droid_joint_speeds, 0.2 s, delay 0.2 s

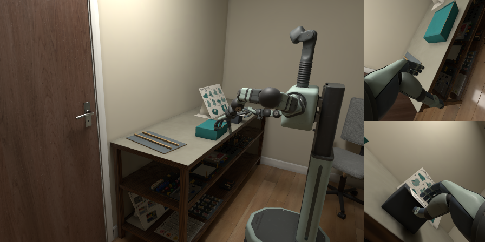R joints 148 106 -6 94 -34 0 -106, 494 -505 858, 75 -4 -66, 66 -4 75, 29, tips 13 19 104, 18 60 105, 3 61 105, -10 61 102. L joints 152 72 32 136 49 7 -57, 407 251 947, -1 0 -100, -90 43 1, 81, tips 12 11 103, 18 -89 104, 3 -89 105, -11 -90 102. Torso joints 701. Base. Camera -21 1562 1413, 45 -84 -29, -88 -48 2

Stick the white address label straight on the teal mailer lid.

[0.00, 0.00, 0.00, 0.00, 0.00, 0.00, 0.00, 0.77, 0.001, 0.023, -0.005, 0.000, -0.019, -0.005, 0.000, -0.005, -0.005, 0.000, 0.000, 0.000, 0.00, 0.00, 0.00, 0.00, 0.00, 0.00, 0.00, 0.00, 0.000, 0.000, 0.000, 0.000, 0.000, 0.000, 0.000, 0.000, 0.000, 0.000, 0.000, 0.000, 0.000, 0.000, 0.000, 0.00]
